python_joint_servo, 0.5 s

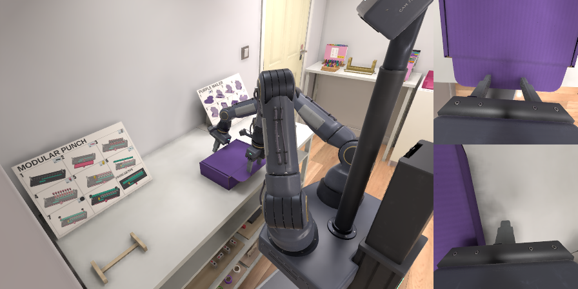R joints -12 69 3 52 -13 48 -78, 678 -3 862, 22 27 -94, 96 8 25, 0. L joints -53 43 -19 109 -17 37 59, 399 -17 906, 17 3 -98, 15 -99 0, 65. Torso joints 510. Base. Camera -223 629 1594, 69 -49 -54, -61 -79 -6
right.servo_j([-0.209, 1.197, 0.056, 0.913, -0.228, 0.838, -1.367])
right.gripper.move(0.000)
left.servo_j([-0.926, 0.746, -0.338, 1.900, -0.298, 0.637, 1.031])
left.gripper.move(0.065)
torso.move(0.510)
base.move(0.000, 0.000, 0.000)

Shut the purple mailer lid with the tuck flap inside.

right.servo_j([-0.214, 1.158, 0.050, 1.051, -0.236, 0.746, -1.347])
left.servo_j([-0.955, 0.780, -0.347, 1.947, -0.298, 0.570, 1.080])
